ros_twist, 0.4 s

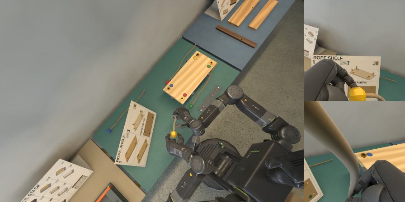R 549 28 1089, 42 29 -86, 71 -70 10, 0, tips 15 36 127, 16 55 126, 6 43 74, -10 40 66, -21 39 60. L 458 153 1307, 43 -48 -77, -74 -67 0, 14, tips 16 -27 124, 15 -65 125, 7 -45 63, -10 -43 56, -22 -42 51. Base. Camera 394 227 2162, 30 -16 -94, -76 -64 -13

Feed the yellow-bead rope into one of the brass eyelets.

right_twist: {linear: {x: 0.022, y: -0.027, z: 0.235}, angular: {x: 0.24, y: 0.07, z: -0.03}}
right_gripper: {position: 0.000}
right_thumb: {thumb_x: 0.006, thumb_y: 0.056, thumb_z: -0.028}
right_index: {index_x: 0.010, index_y: -0.055, index_z: -0.029}
right_middle: {middle_x: 0.000, middle_y: 0.000, middle_z: -0.014}
right_ring: {ring_x: 0.000, ring_y: 0.001, ring_z: -0.012}
right_little: {little_x: 0.001, little_y: 0.002, little_z: -0.012}
left_twist: {linear: {x: -0.027, y: 0.049, z: 0.110}, angular: {x: 0.01, y: -0.01, z: -0.20}}
left_gripper: {position: 0.000}
left_thumb: {thumb_x: 0.000, thumb_y: 0.000, thumb_z: 0.000}
left_index: {index_x: 0.000, index_y: 0.000, index_z: 0.000}
left_middle: {middle_x: 0.000, middle_y: 0.000, middle_z: 0.000}
left_ring: {ring_x: 0.000, ring_y: 0.000, ring_z: 0.000}
left_little: {little_x: 0.000, little_y: 0.000, little_z: 0.000}
cmd_vel: {linear: {x: 0.000, y: 0.000}, angular: {z: 0.000}}
